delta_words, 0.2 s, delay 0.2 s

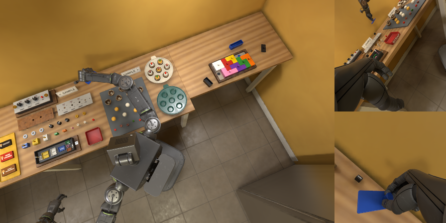R -635 1201 631, 0 100 0, -38 0 93, 7, tips 13 29 104, 18 50 106, 3 49 105, -7 27 56, -16 28 53. L -699 1202 -228, 0 100 0, 2 0 -100, 53, tips 13 -7 105, 18 -73 106, 3 -73 105, -7 -28 56, -16 -28 52. Base. Camera 2175, -5 96 28, 100 5 0

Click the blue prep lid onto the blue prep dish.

R left 1 near 1 close 7t502508497i499492497m500499499r500500500l501500500 L left 1 down 1 near 1 open 1t500500500m500500500r500501501l501500501 B497494496
